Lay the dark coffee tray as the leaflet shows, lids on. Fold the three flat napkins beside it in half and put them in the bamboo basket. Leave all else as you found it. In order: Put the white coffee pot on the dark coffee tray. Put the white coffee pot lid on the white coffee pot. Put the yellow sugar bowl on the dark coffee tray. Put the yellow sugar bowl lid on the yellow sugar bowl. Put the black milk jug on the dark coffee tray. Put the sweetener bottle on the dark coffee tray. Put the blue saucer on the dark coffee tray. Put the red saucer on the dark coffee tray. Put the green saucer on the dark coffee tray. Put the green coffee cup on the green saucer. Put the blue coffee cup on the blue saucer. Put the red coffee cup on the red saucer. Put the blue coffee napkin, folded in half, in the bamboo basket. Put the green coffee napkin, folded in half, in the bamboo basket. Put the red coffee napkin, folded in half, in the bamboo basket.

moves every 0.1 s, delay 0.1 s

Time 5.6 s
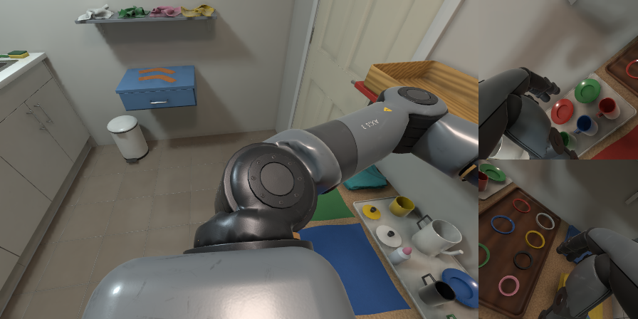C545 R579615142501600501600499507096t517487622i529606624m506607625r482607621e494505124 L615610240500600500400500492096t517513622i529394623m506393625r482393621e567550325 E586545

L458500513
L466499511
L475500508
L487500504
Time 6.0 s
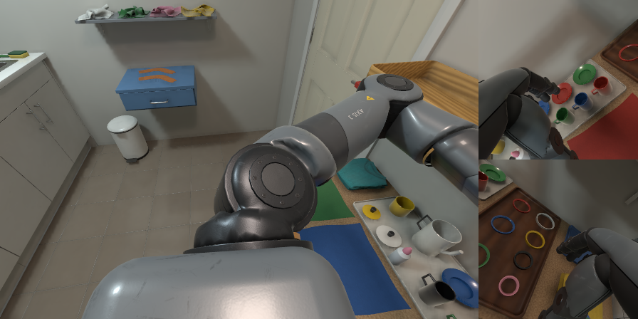C545 R579615142501600501600499507096t517487622i529606624m506607625r482607621e494505124 L597609246500600500400500492096t517513622i529394623m506393625r482393621e562548333 E586545

L496500501
L500500500500500500500
hold
hold
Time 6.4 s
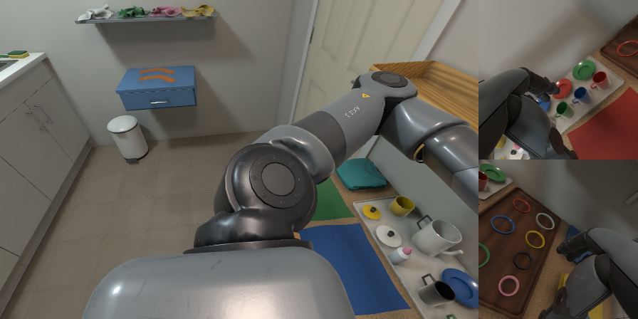C545 R579615142501600501600499507096t517487622i529606624m506607625r482607621e494505124 L594610247500600500400500492096t517513622i529394623m506393625r482393621e561548333 E586545

hold
L500500500499499500500
L499500498497497501500
L498499497495495502500e500508501
L497499496492492503500
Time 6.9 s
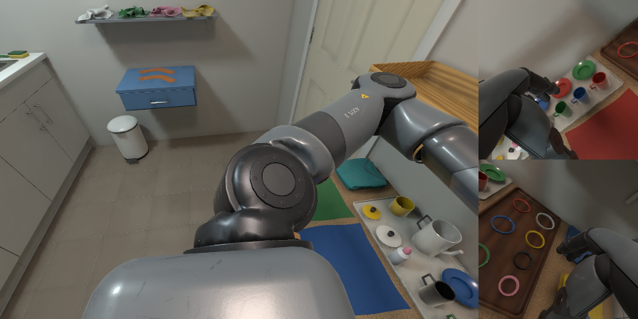C545 R579615142501600501600499507096t517487622i529606624m506607625r482607621e494505124 L594609246499600496401498488096t517513622i529394623m506393625r482393621e561549333 E586545

L497499495489488504500
L497498495486485505500e495513505
Re500500500 L496498494484482505500e495518505
L496498494482479507500e494518504
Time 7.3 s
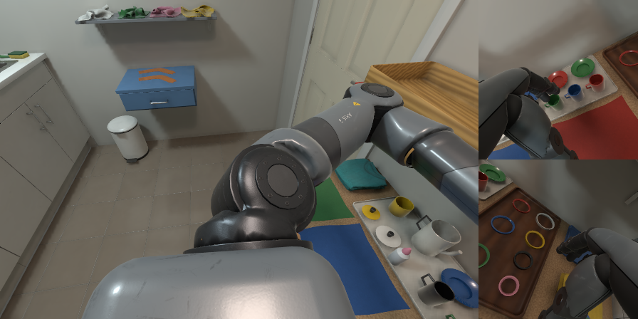C545 R579616142501600501600499507096t517487622i529606624m506607625r482607621e495505124 L593610243495598479405489471096t517513622i529394623m506393625r482393621e560554334 E586545

L496496495480476508500e492521505
L498494497479472509500e490522507
L498495499478469511500e489524505
L500494501477467513500e487524505
